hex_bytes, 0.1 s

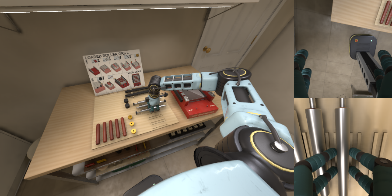R 39 531 420, -2 100 8, 31 8 -95, 18, tips 19 -17 131, 19 17 131, -19 17 131, -19 -17 131. L -440 172 19, 0 100 0, 88 0 48, 112, tips 19 66 131, 19 -66 131, -19 -66 131, -19 66 131. Base. Head -28 46. Camera 559, 0 72 70, 100 0 0

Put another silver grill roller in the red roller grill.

7F88037EA800800800FC78008008008008008008007ED7FA800800800800800800800800800000800800800800800800800800800800800800800800800800800
